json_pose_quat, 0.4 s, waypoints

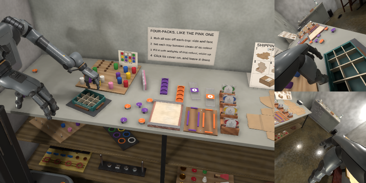R 494 -340 1377, 0 0 -100, 100 0 0, 96, tips 17 -13 122, 29 106 123, 6 107 125, -18 107 121. L 348 460 889, 8 -2 -100, -99 14 -9, 36, tips 17 -10 124, 27 -81 125, 6 -44 75, -13 -40 67. Base. Camera 935 -901 1883, -17 79 -58, 98 19 -3
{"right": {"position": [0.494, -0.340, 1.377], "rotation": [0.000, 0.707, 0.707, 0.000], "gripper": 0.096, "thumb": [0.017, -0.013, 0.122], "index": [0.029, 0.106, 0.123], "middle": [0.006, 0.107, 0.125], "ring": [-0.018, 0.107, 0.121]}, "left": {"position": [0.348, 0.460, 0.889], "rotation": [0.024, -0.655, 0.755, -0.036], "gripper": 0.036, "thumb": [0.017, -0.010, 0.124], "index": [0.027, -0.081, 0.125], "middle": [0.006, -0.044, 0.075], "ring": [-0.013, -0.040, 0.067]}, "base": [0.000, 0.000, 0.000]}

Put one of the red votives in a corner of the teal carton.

{"right": {"position": [0.494, -0.341, 1.377]}, "left": {"position": [0.423, 0.523, 0.893], "rotation": [0.013, -0.754, 0.657, -0.021], "gripper": 0.028, "thumb": [0.017, -0.017, 0.124], "index": [0.026, -0.074, 0.125]}}
